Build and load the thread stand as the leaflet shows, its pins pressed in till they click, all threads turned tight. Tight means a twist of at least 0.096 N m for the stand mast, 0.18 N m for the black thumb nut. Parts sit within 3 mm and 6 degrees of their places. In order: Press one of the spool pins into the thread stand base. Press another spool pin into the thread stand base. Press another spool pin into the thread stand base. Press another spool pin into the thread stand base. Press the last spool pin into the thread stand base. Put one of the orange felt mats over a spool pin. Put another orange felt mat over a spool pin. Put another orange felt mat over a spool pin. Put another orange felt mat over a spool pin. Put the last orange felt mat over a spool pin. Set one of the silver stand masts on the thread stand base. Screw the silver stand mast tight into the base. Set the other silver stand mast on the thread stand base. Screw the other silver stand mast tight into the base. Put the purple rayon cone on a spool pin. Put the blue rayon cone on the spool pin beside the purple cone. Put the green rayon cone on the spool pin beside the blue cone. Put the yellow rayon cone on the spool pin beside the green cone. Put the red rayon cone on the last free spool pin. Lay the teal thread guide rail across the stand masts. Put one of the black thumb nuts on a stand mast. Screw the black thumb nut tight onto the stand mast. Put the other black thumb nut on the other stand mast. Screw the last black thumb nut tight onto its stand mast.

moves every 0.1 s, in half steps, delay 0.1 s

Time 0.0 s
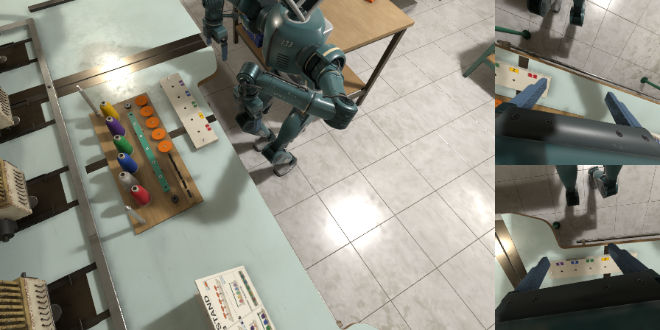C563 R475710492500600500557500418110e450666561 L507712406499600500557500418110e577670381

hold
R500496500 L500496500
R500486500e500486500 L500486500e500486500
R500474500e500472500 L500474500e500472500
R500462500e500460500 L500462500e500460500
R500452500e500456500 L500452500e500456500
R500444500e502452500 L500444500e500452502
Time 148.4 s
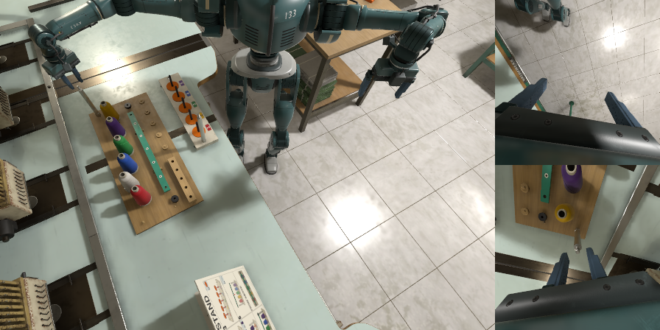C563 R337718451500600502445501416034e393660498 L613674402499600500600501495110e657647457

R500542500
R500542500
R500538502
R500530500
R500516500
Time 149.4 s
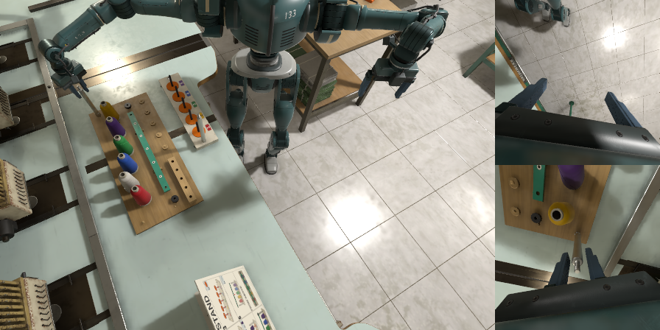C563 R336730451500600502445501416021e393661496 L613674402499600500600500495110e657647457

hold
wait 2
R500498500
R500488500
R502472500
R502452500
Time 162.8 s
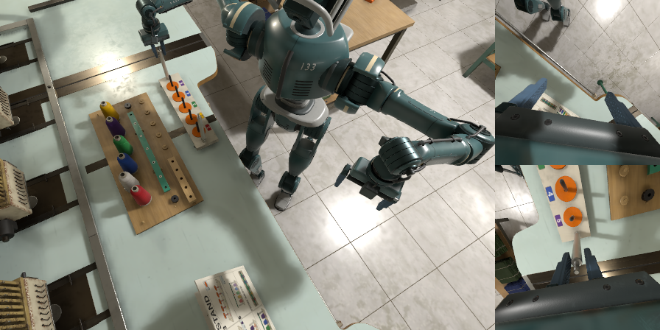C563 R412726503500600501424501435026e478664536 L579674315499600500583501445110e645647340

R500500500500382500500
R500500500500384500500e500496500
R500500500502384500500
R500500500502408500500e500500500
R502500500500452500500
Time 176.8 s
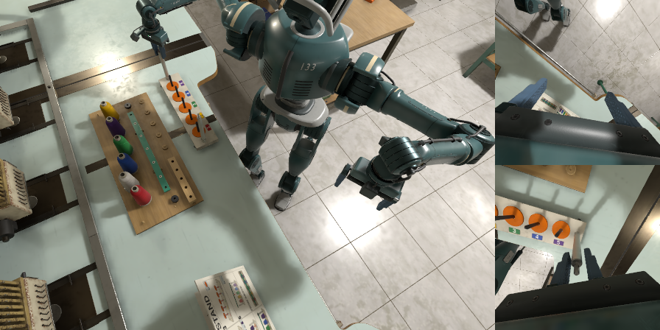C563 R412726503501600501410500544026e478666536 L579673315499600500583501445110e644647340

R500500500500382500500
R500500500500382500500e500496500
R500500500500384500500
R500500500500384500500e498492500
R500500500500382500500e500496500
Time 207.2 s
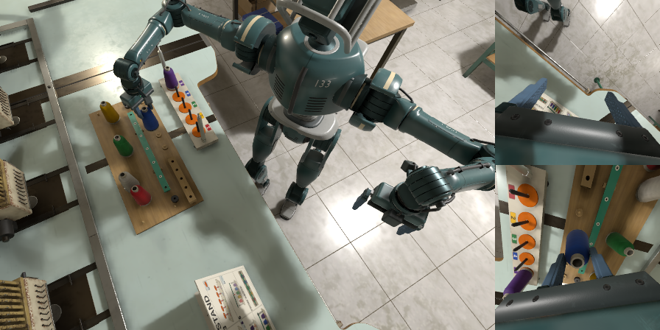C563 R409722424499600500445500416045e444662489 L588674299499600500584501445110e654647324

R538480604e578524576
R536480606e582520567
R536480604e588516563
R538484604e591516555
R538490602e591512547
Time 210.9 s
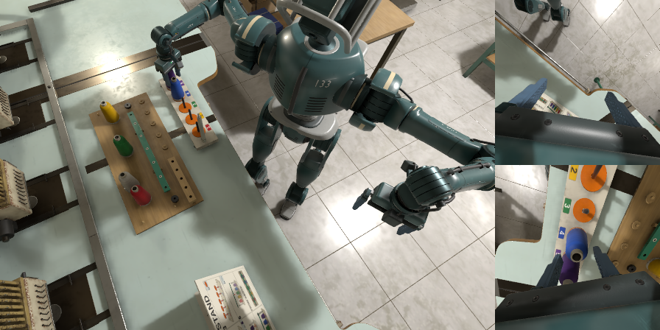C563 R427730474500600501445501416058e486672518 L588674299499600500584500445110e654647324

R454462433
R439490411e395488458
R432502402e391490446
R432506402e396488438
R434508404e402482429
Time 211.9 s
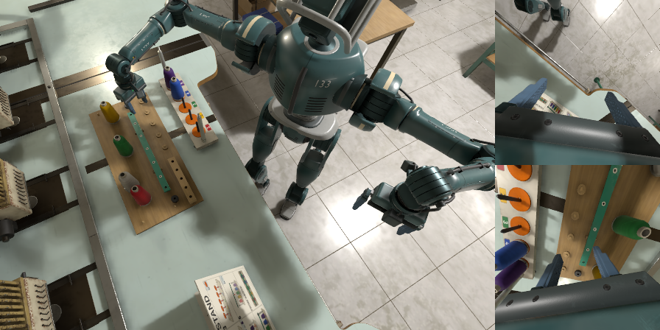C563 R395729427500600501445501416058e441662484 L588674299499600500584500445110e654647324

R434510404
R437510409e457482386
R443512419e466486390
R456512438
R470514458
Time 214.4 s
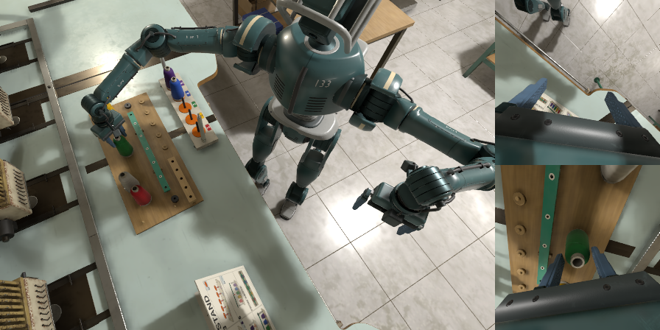C563 R378744403500600501446501416049e430663449 L588674299499600500584501445110e654647324

R500500500500500500497
hold
R500500500500500500497
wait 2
R500490502
R500480500
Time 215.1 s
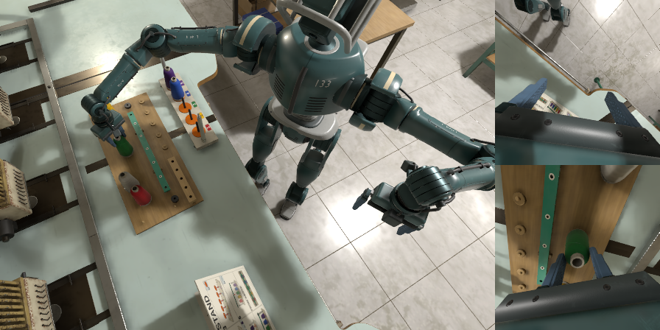C563 R378743403500600501446501416045e430663449 L588674299499600500584500445110e654647324

R500468500
R500464500
R500466500
R500474498
R500486500
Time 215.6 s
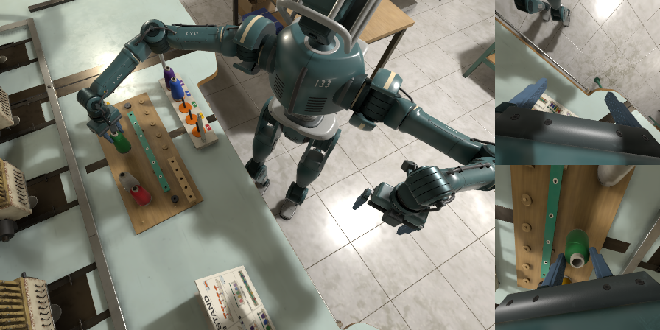C563 R378736403500600501446501416045e430660451 L588674299499600500584500445110e654647324

R500494500
hold
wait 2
R511494509
R523488523
R538478540
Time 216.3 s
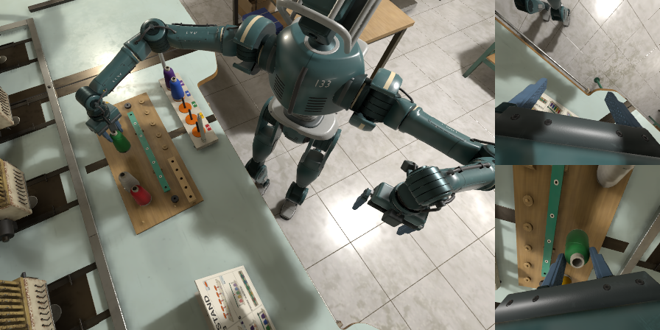C563 R378735403500600501446501416045e430660452 L588674299499600500584500445110e654647324

R553470551
R568466562
R574464570
R578466576
R580468576
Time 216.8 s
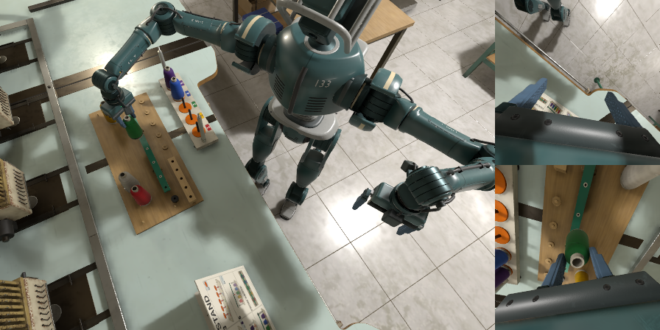C563 R393728417499600501446500416045e437660475 L588674299499600500584501445110e654647324

R580470576e563532591
R581470578e569538584
R581470578e575538578
R581470578e580534572
R581476578e584532563
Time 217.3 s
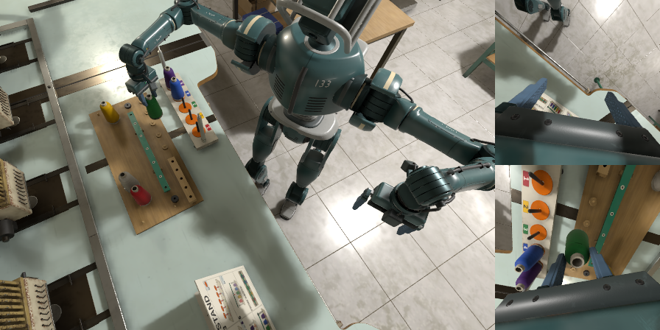C563 R413720436499600500445500416045e453668499 L588673299499600500584500445110e654647324

R580484576e590518559
R574494570e589502553
R564502560e583484545
R547506545e564480530
R530506530e543486518
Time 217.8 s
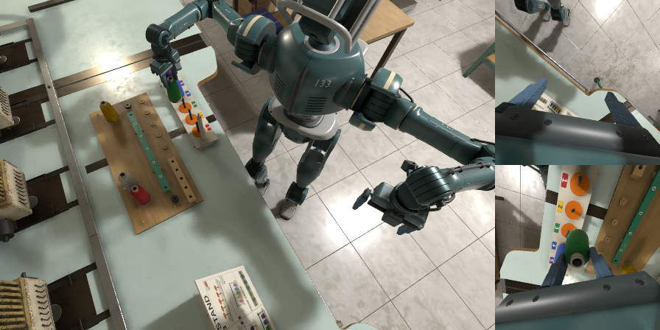C563 R434716456499600501445500416045e479670516 L588674299499600500584500445110e654647324

R515504513e521492509
hold
hold
R498498500
hold
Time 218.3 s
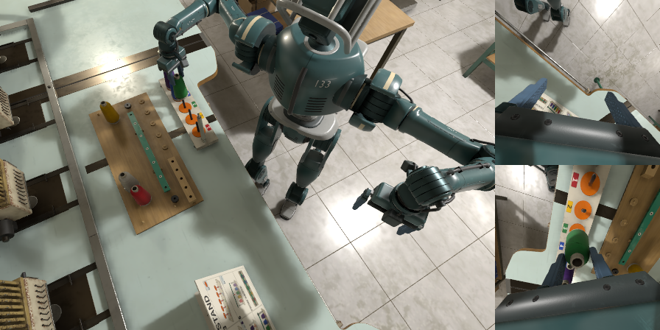C563 R436717458500600501445501416045e481669517 L588674299499600500584500445110e654648324

R500512502500500498500
R500526500
R500532500
R500534500
R500542500e502508500
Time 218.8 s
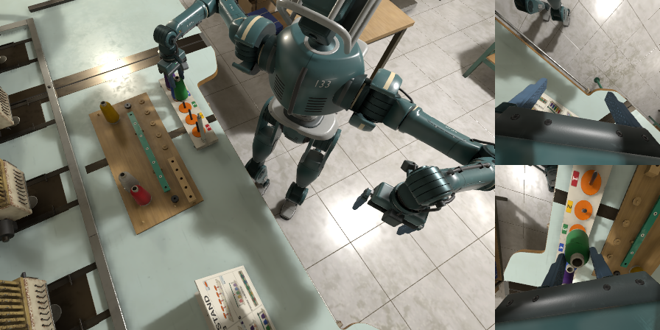C563 R436722458501600501445501416045e481668517 L588674299499600500584500445110e654648324

R500554502
R500558500
R500556500
R500542500e496504498
R500528500e500508500
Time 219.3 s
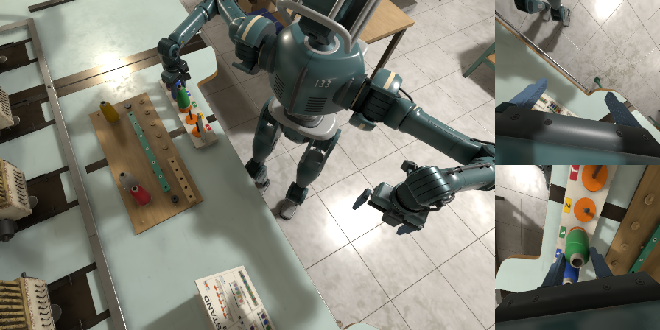C563 R436736459501600501446501416045e481669517 L588674299499600500584500445110e654647324

R500514500
hold
hold
hold
R500500500500500500513
hold
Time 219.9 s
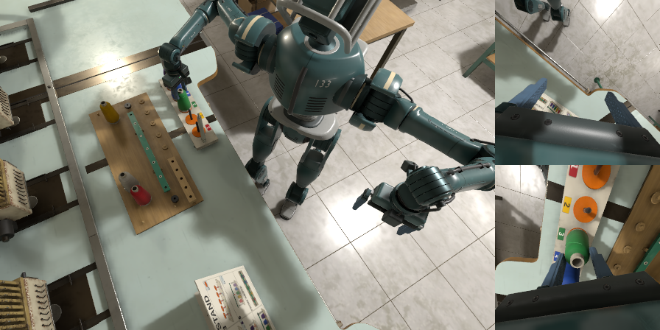C563 R436739459501600501446501416045e480670516 L588674299499600500584501445110e654647324

hold
hold
R500494500
R500482500
R500468500
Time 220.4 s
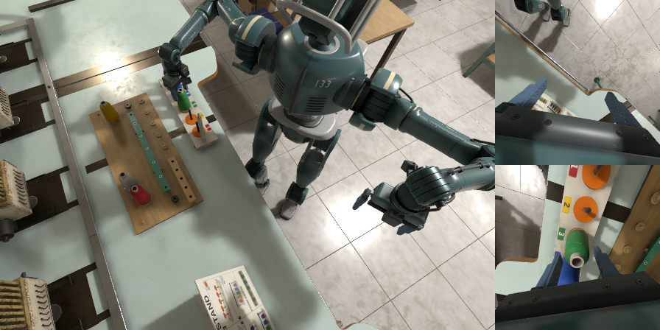C563 R436738459501600501446501416058e481670517 L588674299499600500584500445110e654647324

R500454500
R500454500e508498506
R500462500e504502502
R500476500e502506500
Re502502502
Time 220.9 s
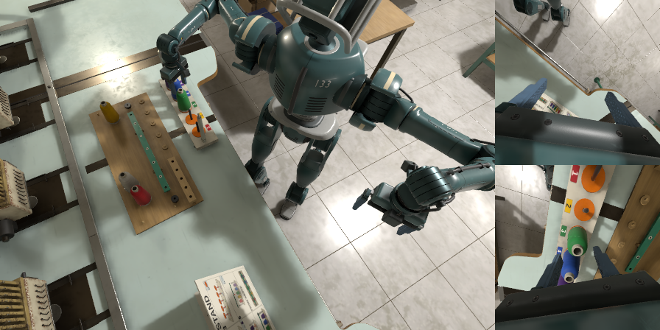C563 R436728459500600501445501416058e482669517 L588674299499600500584500445110e654647324

hold
hold
hold
B498498505
B491491518
B483483536
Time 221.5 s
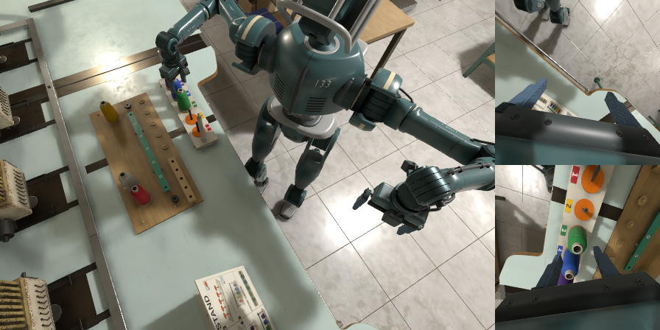C563 R436727458501600501446501416058e480669517 L589674300499600500584501446110e655647327

B475475552
B471470562
B470469563
B474472557
B480479544
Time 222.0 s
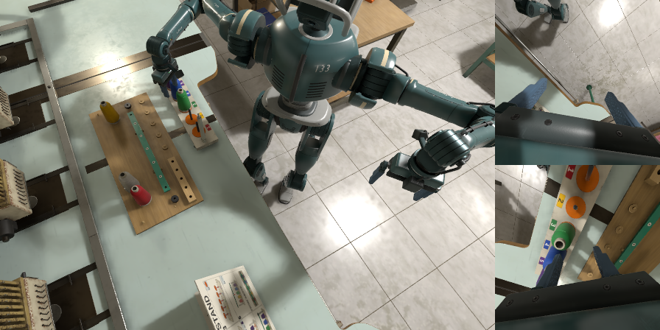C563 R428727452500600501462501408058e462669518 L606674323499600500592501462110e666647359

B489488525
hold
hold
hold
hold
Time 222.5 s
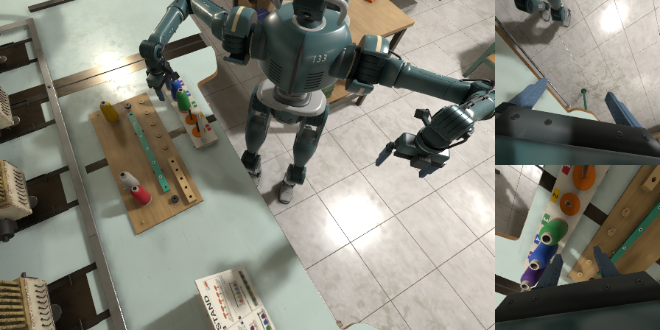C563 R424727448500600501469501405058e452669517 L612674334499600500595501469110e669647376

hold
hold
hold
R486500499500502500500
R468500500500504500500
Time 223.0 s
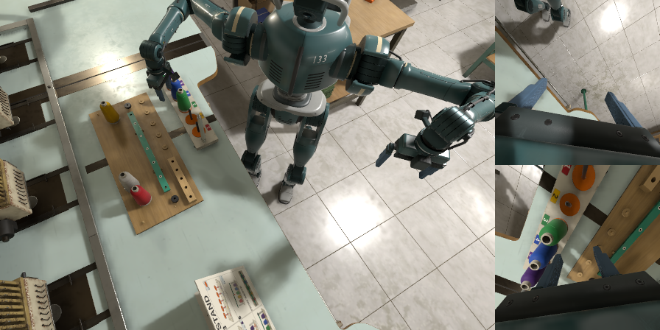C563 R424727448500600501469501405058e452669516 L612674334499600500595501469110e669647376

R446498497500506500500
R428498496500508500500e469502476
R408500495500510500500e460502468
R396502496500512500500e456498462
R392504496500512502500e451494455
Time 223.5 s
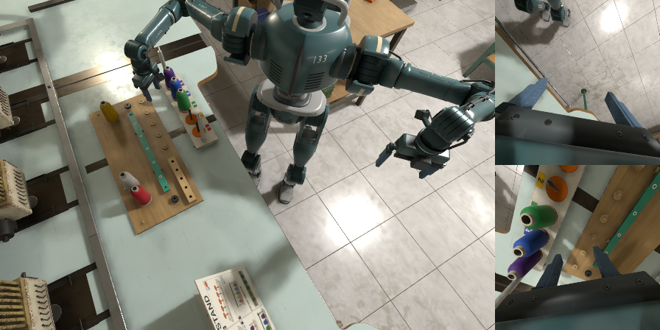C563 R406727448501600501463501407058e443669509 L612674334499600500595501469110e669647376

R391506494500512502500e453494453
R391508494500512502500e451492445
R389510494500512502500e450490439
R390514496500512502500e450488431
R394516496500512502500
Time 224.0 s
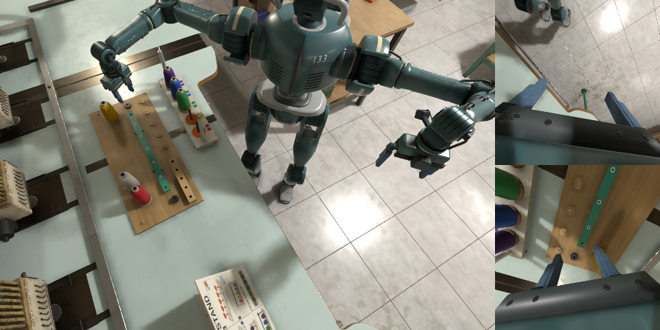C563 R378729446501600501453501412058e430667494 L612674334499600500595501469110e669647376

R406516495500512502500
R420516497500510502500
R440510497500506502500
R460506498500504502500
R480504501
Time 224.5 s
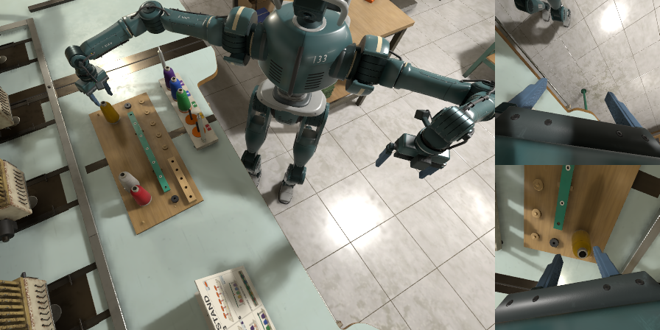C563 R358732445501600501446501416058e423663478 L612674334499600500595500469110e669647376

hold
R498500500
hold
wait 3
R502502500
R504502500
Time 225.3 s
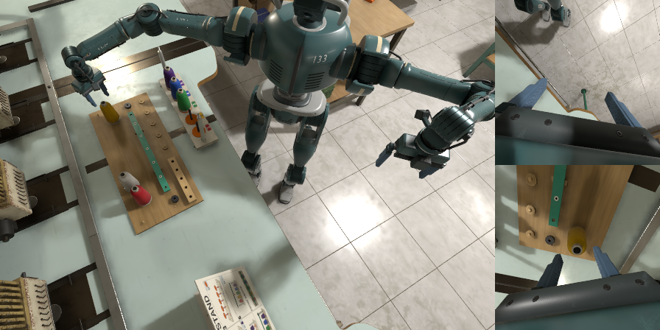C563 R355733445500600501445501416058e422662475 L612674334499600500595501469110e669647376

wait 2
R500500500
hold
R498508500
R498520502
R498532502502500500500
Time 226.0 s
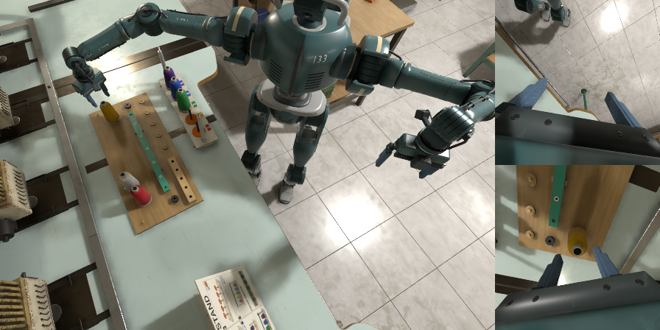C563 R356735445500600501445501416058e422662475 L612674334499600500595501469110e669647376

R498538500
R500538498
R500536500
R500526500
hold
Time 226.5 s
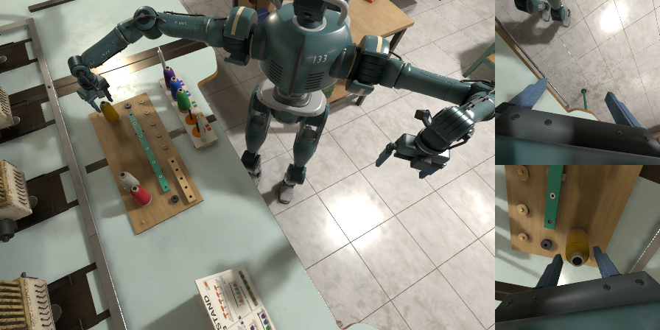C563 R355744446500600502445502416058e421663470 L612674334499600500595500469110e669647376

hold
hold
R500500500500500500497
R500500500
hold
R500500500500500500497
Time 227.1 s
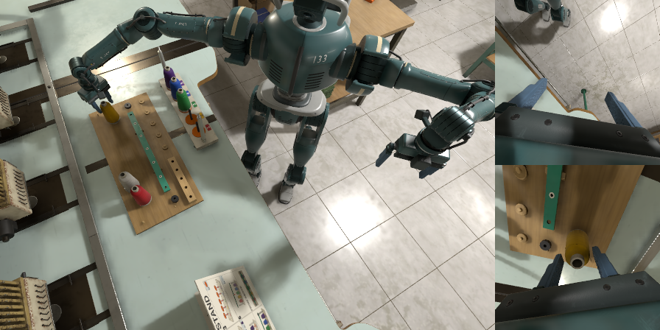C563 R355744446500600502445501416055e421663470 L612674334499600500595500469110e669647376

hold
R500500500500500500497
hold
R500500500500500500497
hold
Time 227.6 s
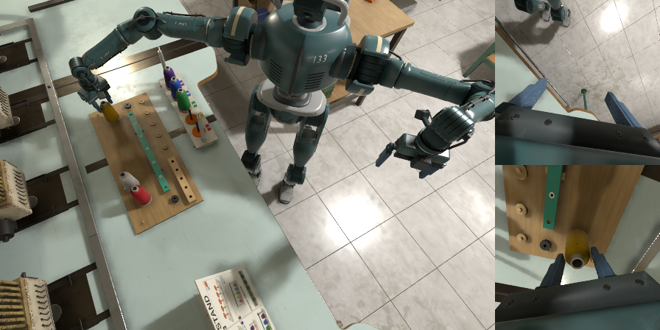C563 R355744446500600502445501416046e421663470 L612674334499600500595500469110e669647376

R500500500500500500497
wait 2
R500494500500500500497
R500484500
R500470500
R500458502
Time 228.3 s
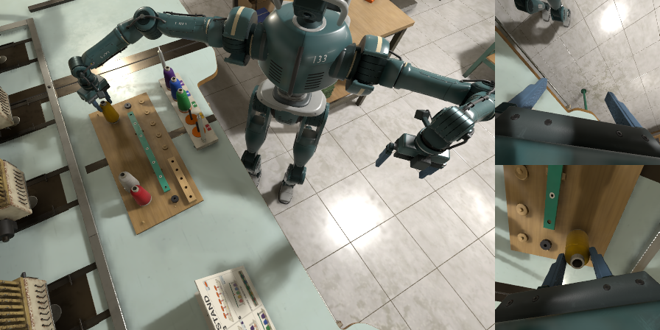C563 R355743445500600502445501416045e421663471 L612674334499600500595500469110e669647376

R500458500
R500466500
R500478500
hold
hold
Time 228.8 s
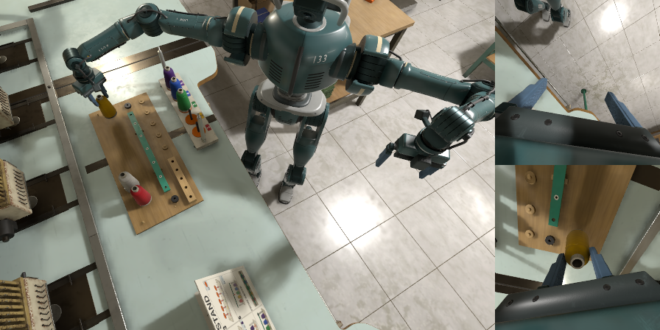C563 R355734446500600502445501416045e422662475 L612674334499600500595500469110e669647376

hold
B501501499
B504505497
B509510494
B513515490
B518520486
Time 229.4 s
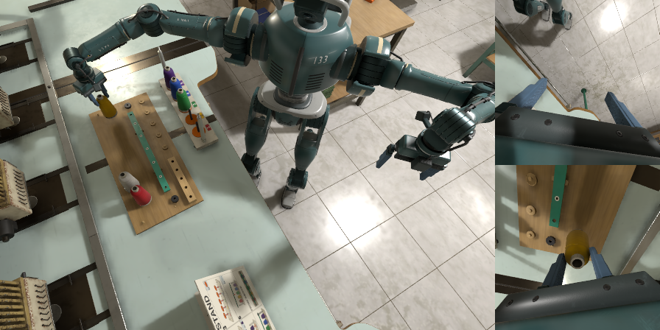C563 R357734445500600502444501417045e425662473 L613673331499600500595500468110e670647370

B522525483
B525528481
B528531479
B530534477
B532536476
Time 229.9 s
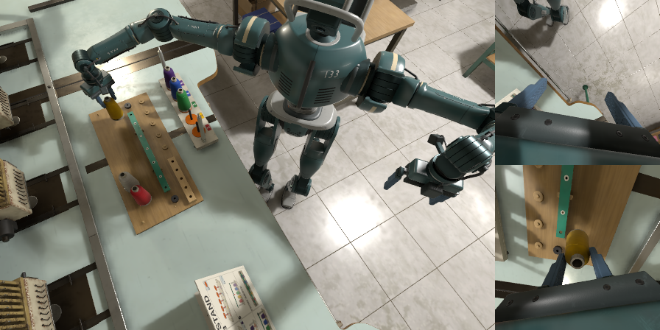C563 R367734442500600502439501421045e436662465 L614673311499600500593500462110e674647345

B534538475
B534538474
B534538474
B533536475
B532535477
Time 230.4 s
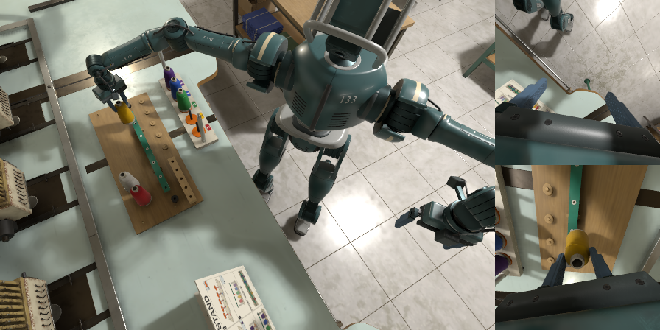C563 R380734436500600502432501427045e451662453 L614674283499600500589500454110e677647311

B530533478
B527530480
B523527482
B519522485
B515518488
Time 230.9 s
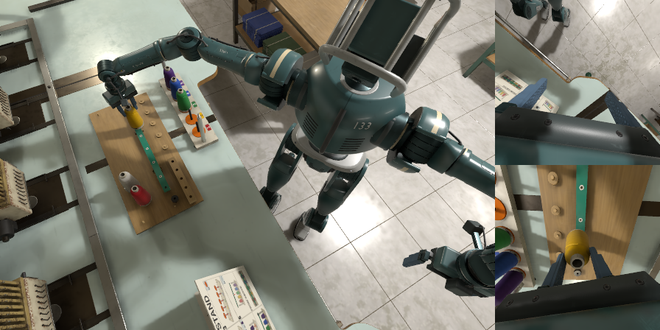C563 R390734430500600502427501432045e462662442 L612674261499600500585501447110e677647286

B512513491
B507508494
hold
hold
hold
